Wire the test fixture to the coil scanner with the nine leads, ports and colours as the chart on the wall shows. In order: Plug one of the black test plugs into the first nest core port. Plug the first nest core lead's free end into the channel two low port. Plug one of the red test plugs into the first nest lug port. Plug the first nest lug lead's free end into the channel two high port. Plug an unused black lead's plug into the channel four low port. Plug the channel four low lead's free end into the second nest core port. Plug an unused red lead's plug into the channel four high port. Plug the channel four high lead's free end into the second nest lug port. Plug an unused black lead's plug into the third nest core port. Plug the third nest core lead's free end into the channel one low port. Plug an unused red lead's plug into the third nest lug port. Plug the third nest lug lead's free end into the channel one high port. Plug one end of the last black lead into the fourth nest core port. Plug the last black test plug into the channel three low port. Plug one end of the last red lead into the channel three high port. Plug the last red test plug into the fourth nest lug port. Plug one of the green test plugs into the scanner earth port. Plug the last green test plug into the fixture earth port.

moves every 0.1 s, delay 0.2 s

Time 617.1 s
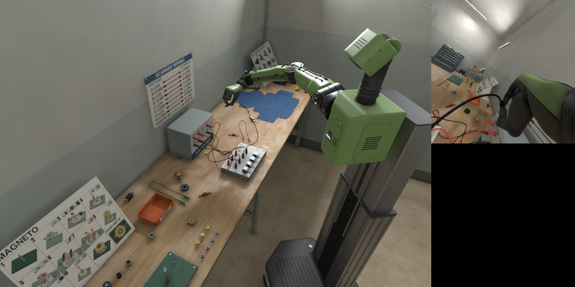C537 R514682584458579455446439442001t517535606i519557608m506545562r490543556e600637584

R499523500e500522500
R499522500e500522500
R500521500e500522500
R500518500e499520500
R499513500e499516500
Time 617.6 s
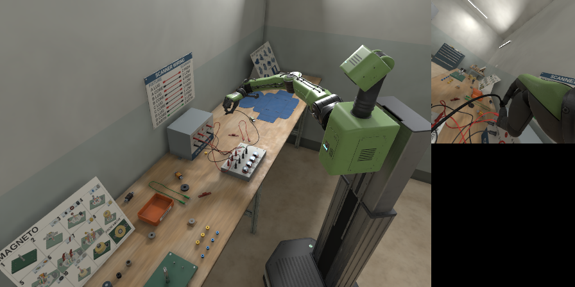C537 R514695584458579455446439442001t517535606i519557608m506545562r490543556e600649584

hold
hold
R501500499
hold
hold
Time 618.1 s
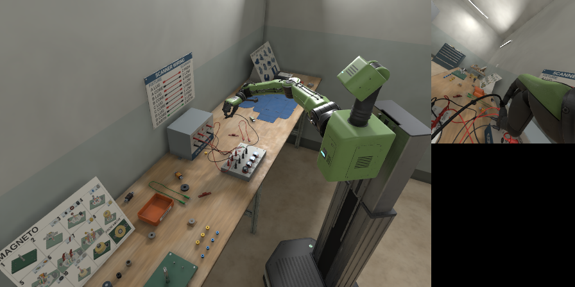C537 R514699584458579455446439442001t517535606i519557608m506545562r490543556e600653584

hold
hold
R495499498504500501500
R488497496509499502500
R483496493514498503500
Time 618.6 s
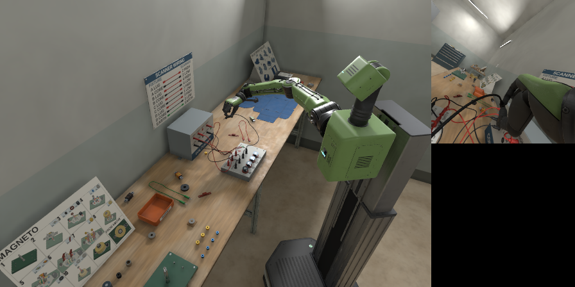C537 R513699584458580457447440441001t517535606i519557608m506545562r490543556e599653584

R480497492517498504500
R479497492518498504500
R479498493518498504500t502510495i502490494
R479499494518498505500t502512494i502489493
R480500494518498505500t502514493i502487492
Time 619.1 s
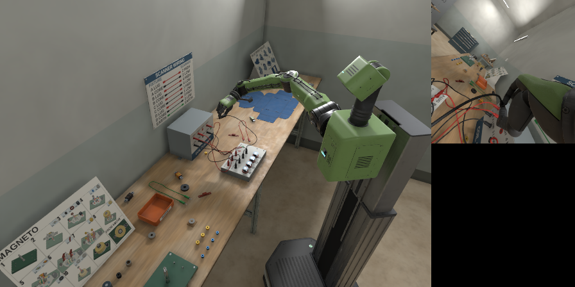C537 R502698581453586480453457423001t517535606i519557608m506545562r490543556e594642583

R481501495518498504500t503516491i503485490
R482502496518498504500t503518490i503484489
R484501496516498504500t503519488i503482487
R487501497513498503500
R490501497510499503500t502515491i503486490
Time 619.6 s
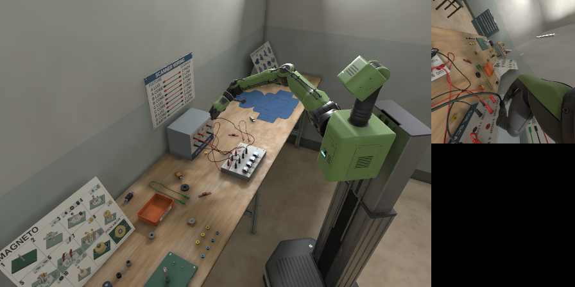C537 R492699579446584507459481411001t518535606i519557608m506545562r490543556e588633580

R493501498508499502500t502511494i502490494m500500499r500501499
R496500499t502509495i502491495
Rt501509495
Rm500500501r500500501
hold
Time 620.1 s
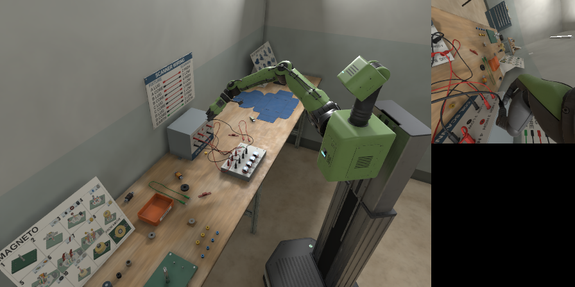C537 R489699579444581516461491408001t518535606i519556608m506545562r490544555e586630579

R500501500
R500504500
R500510500e500510500
R500517500e500516500
R500523500e501522500
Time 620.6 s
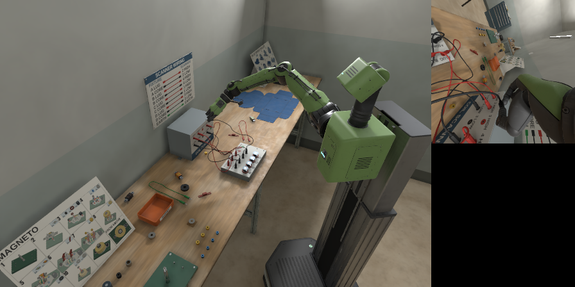C537 R489701579444581516461490408001t518535606i519556608m506545563r490544556e586632579

R499527500e501524501
R499528499e501524501
R499525499e501523501
R499523500e500522500
R499522500e500522500
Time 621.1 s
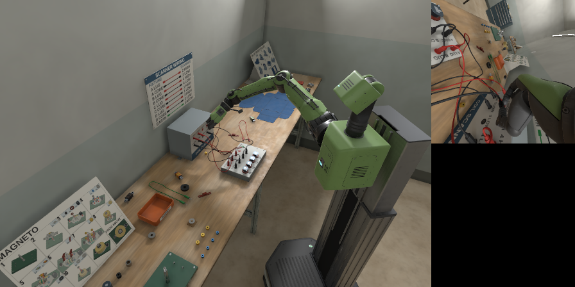C537 R489715579444581516460491409001t518535606i519556608m506545563r490544556e586645579

R499522500e500522500
R498522500e500522500
R498521500e500521500
R499517500e500520500
R499510500e500512500
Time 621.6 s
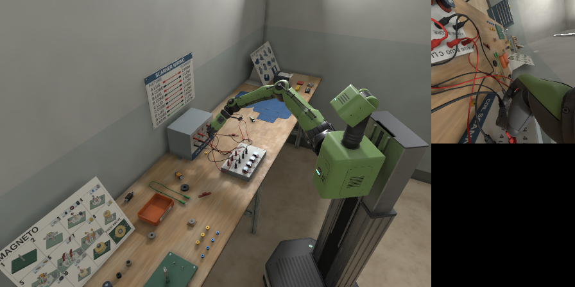C537 R489727579444581516460491409001t518535606i519556608m506545563r490544556e586657579

hold
hold
hold
hold
hold
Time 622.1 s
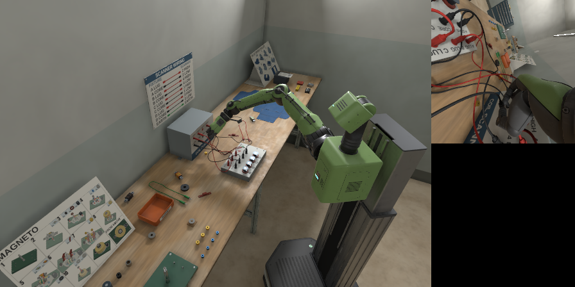C537 R489729579444581516461490408001t518535606i519556608m506545563r490544556e586661579

R499502501501501503500
R498503502501503506500
R497504502501504508500
R497505502501504508500
R497504501501504508500
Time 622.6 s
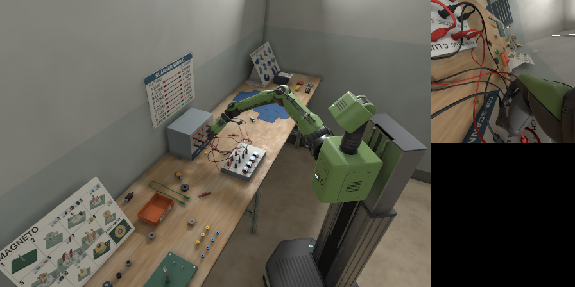C537 R488731580439577519458488410001t518535606i519556608m506545563r490544556e589664580

R497503500502504508500
R497503499501503506500
R498502500501503504500
hold
hold
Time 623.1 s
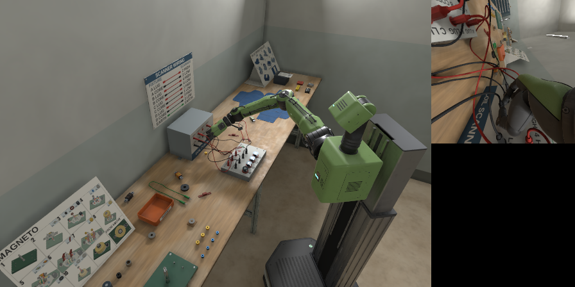C537 R486732580431568525454485413001t518535606i519556608m506545563r490544556e594671583

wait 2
R500500499501500500500
R498500500506500499500
R496500500511500498500
R495500500512499497500
R496500500509499497500
